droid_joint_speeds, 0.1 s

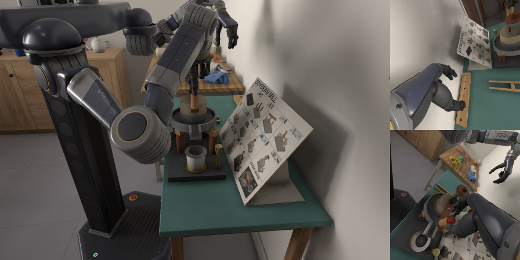R joints 22 79 -55 100 104 -92 -31, 354 14 1038, 3 4 -100, -33 94 2, 31, tips 15 24 124, 24 69 125, 6 70 125, -10 40 66, -22 39 59. L joints 93 92 -56 84 114 -96 -36, 380 448 1096, 0 0 -100, -81 59 0, 68, tips 15 -5 124, 24 -88 125, 6 -88 125, -10 -40 66, -22 -39 59. Torso joints 513. Base. Camera 544 -669 1301, -23 83 -51, 96 26 -1

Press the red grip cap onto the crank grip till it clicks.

[0.03, 0.00, 0.03, -0.01, 0.02, -0.04, -0.03, 0.68, 0.000, 0.000, 0.000, 0.000, 0.000, 0.000, 0.000, 0.000, 0.000, 0.000, 0.000, 0.000, 0.000, 0.000, 0.000, 0.00, 0.00, 0.00, 0.00, 0.00, 0.00, 0.00, 0.30, 0.000, 0.000, 0.000, 0.000, 0.000, 0.000, 0.000, 0.000, 0.000, 0.000, 0.000, 0.000, 0.000, 0.000, 0.000, 0.000, 0.000, 0.000, 0.00]
